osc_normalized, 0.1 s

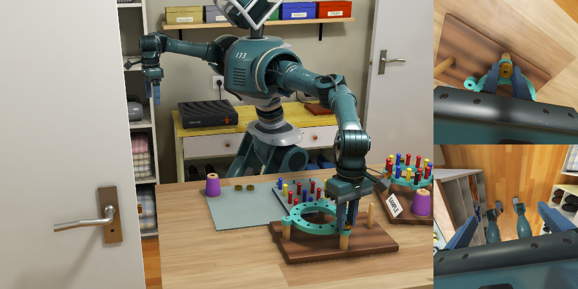R 437 -72 240, 0 0 -100, 0 -100 0, 110. L 203 803 99, 0 0 -100, 100 7 0, 24. Base. Camera 858 1546 673, -36 -86 -36, -92 40 -3

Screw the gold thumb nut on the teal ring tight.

[0.000, 0.000, 0.000, 0.000, 0.000, 0.000, -1.00, 0.002, 0.001, 0.000, 0.001, -0.001, -0.326, 1.00, 0.000, 0.000, 0.000]
